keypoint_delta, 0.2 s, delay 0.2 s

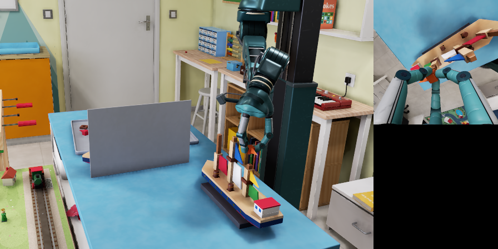R 182 417 1005, -8 99 -8, 62 11 77, 13, tips 0 -18 152, 7 4 148, -16 9 152. Base. Camera 624, 1 34 94, 100 -3 0

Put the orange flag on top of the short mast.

R492513498528504510513499491t499511495i500495499m510488494 B500500500
